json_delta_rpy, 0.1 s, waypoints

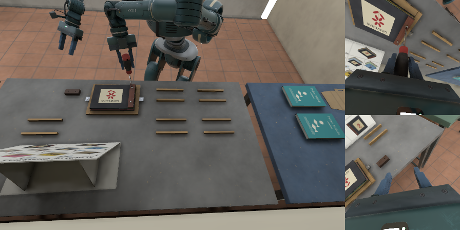R 452 -358 998, 70 0 -71, 1 -100 0, 60. L 409 8 1055, 33 38 -86, -75 66 1, 33. Base. Camera 814 436 1583, -48 -21 -85, -51 86 7

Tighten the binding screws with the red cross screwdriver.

{"right": {"position": {"x": 0.9, "y": 0.7, "z": -0.4}}, "left": {"position": {"x": 0.7, "y": 1.4, "z": -2.6}, "rotation": {"roll": -0.1, "pitch": -0.1, "yaw": 0.3}, "grip": 0.00}, "base": {"forward": 0.2, "left": 0.0, "turn_left": 0.0}}
